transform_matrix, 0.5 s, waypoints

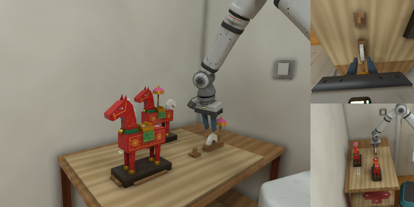R 586 -25 935, 9 -29 -95, 96 30 0, 27. Camera -80 515 1177, 91 -38 -17, -38 -92 2
matrix: -0.281 0.955 0.093 0.586 0.909 0.296 -0.294 -0.025 -0.308 0.002 -0.951 0.935; gripper: 0.027

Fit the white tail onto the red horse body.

matrix: -0.281 0.955 0.093 0.591 0.909 0.296 -0.294 -0.040 -0.308 0.002 -0.951 0.888; gripper: 0.020
